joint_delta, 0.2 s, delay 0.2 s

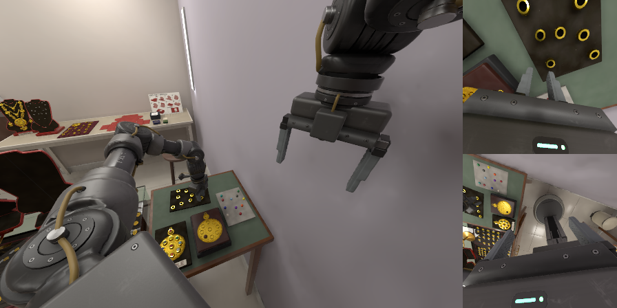R joints 158 -10 -117 90 -39 66 -154, 380 75 539, 0 0 -100, 0 -100 0, 110. L joints 89 64 -121 88 -58 1 43, 453 533 59, -1 0 -100, 95 31 -1, 29. Torso joints 882. Base. Camera 119 56 716, 65 52 -56, 62 -78 0

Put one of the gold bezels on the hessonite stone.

R500500501500500500500500 L468476498420530527459500 B500500500
